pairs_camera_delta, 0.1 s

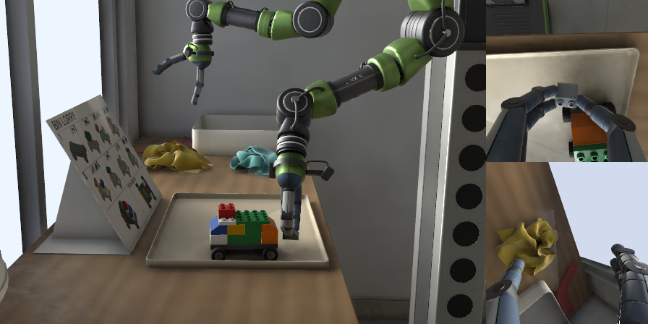R -201 -234 1968, -59 78 23, -77 -62 13, 126, tips 0 -75 146, 12 74 147, -12 74 147. L 92 131 1293, -1 98 21, -14 21 -97, 25, tips 0 20 144, 12 -22 147, -12 -22 146. Base. Camera 453, 1 -98 -22

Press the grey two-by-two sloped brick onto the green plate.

R: position x=+0 y=+0 z=+0 rotation rx=+0.0 ry=+0.0 rz=+0.1 index index_x=+0 index_y=+0 index_z=+0 middle middle_x=+0 middle_y=+0 middle_z=+0 | L: position x=-1 y=-41 z=-10 rotation rx=+0.2 ry=-0.2 rz=-0.1 grip=-15 thumb thumb_x=+0 thumb_y=-29 thumb_z=-15 index index_x=+0 index_y=+28 index_z=-11 middle middle_x=+0 middle_y=+27 middle_z=-11 | base forward=+0 left=+0 turn_left=+0.0
